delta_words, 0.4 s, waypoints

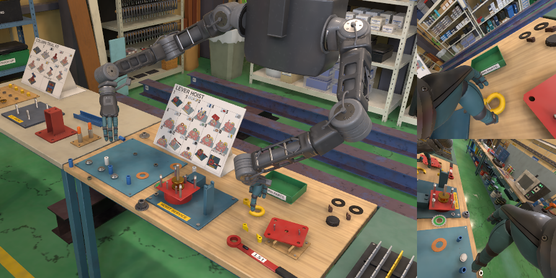R -345 729 1445, 1 100 0, 17 0 -99, 96, tips 15 -12 123, 21 106 124, 4 106 125, -13 107 122. L 196 900 1246, 1 100 0, -45 1 -89, 74, tips 15 -2 124, 23 -91 126, 6 -91 125, -10 -41 66. Base. Camera 947, 1 46 89, 100 -2 0

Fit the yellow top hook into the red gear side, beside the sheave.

R right 0 L down 40 away 1 tipnear 1 tipleft 1 close 1i500500500m500500500r500500500 B500500500
